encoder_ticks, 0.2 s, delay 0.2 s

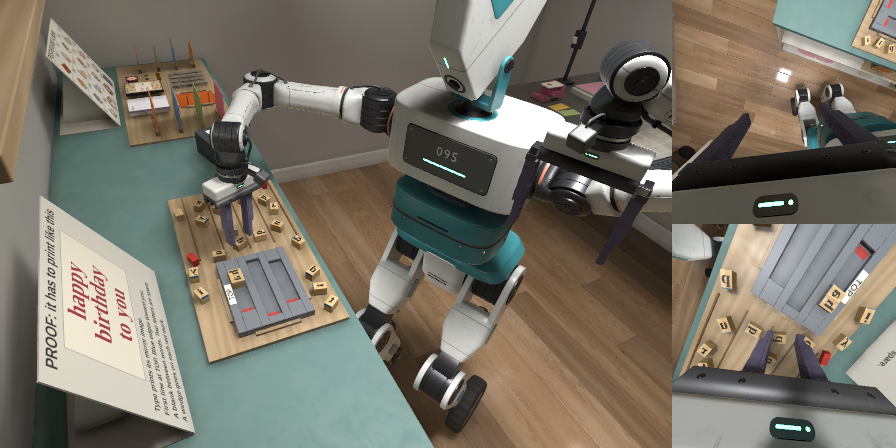R joints 90 69 -85 108 -89 94 -49, 428 -349 68, 1 0 -100, 100 -3 1, 41. L joints 150 58 -100 112 -43 115 -118, 280 264 335, 0 0 -100, 0 -100 0, 128. Torso joints 274. Base. Camera 928 330 779, -61 -48 -63, -64 76 5
3075,2828,1080,3273,1041,3122,1491,41,3757,2707,910,3319,1561,3355,704,128,274,0,0,2048

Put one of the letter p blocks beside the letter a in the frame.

3058,2850,1073,3286,1030,3107,1457,41,3758,2707,910,3320,1561,3355,705,128,274,0,0,2048
